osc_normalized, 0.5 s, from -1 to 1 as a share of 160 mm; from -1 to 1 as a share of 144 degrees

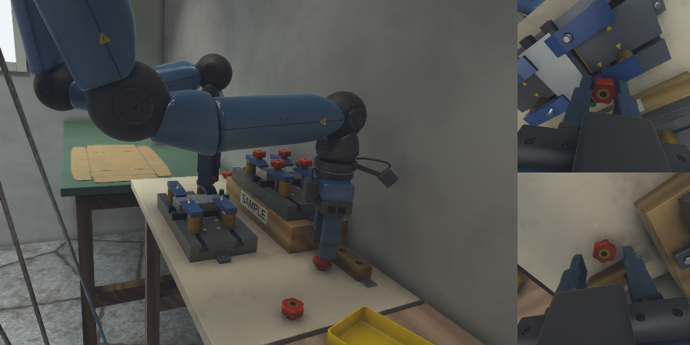R 530 -234 763, 0 0 -100, 42 91 0, 48. L 412 41 807, 0 0 -100, 68 73 0, 31. Base. Camera 141 -702 1046, 45 85 -27, 89 -45 8

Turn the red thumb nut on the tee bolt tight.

[0.000, 0.000, 0.000, 0.000, 0.000, 0.000, -0.02, 0.001, -0.004, 0.020, 0.000, 0.000, 0.017, 0.47, 0.000, 0.000, 0.000]
